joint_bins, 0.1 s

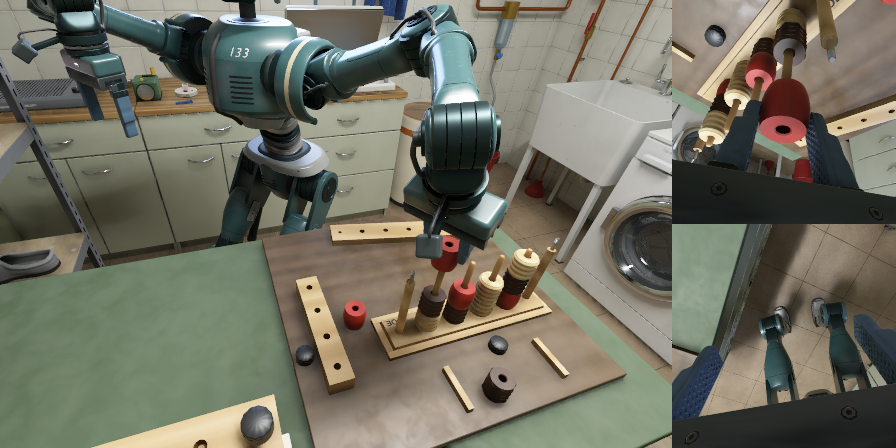R joints 115 10 -89 85 -66 97 -103, 416 21 268, 0 0 -100, 0 -100 0, 110. L joints -17 118 -6 64 -67 102 -33, 294 656 214, -37 3 -93, -11 -99 1, 38. Torso joints 378. Base. Camera 706 734 544, -66 -44 -61, -58 81 4

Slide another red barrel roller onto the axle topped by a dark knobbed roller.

128 128 128 128 128 128 128 255 128 127 128 128 128 127 128 66 128 128 128 128
